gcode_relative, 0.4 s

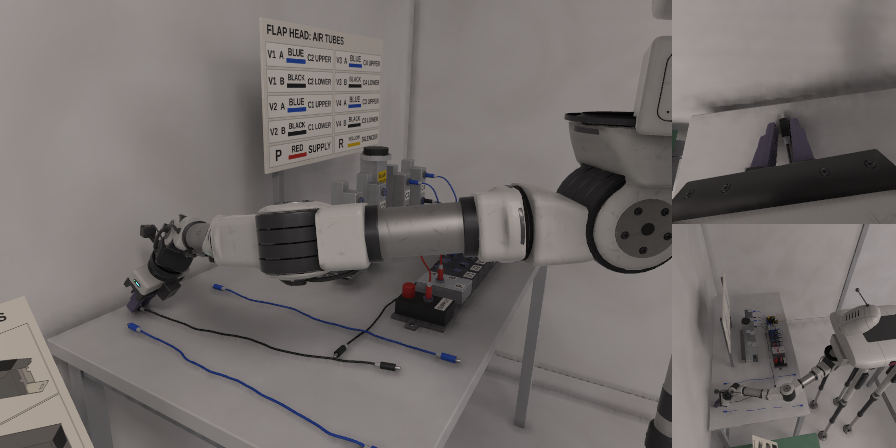R 1046 31 869, 67 5 -74, 7 -100 0, 19. Base. Camera 256 586 1300, 48 -83 -28, -86 -50 1

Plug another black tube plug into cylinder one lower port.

G91 G1 X0.0 Y0.0 Z-3.2 A0.0 B0.0 C0.0 S0.0
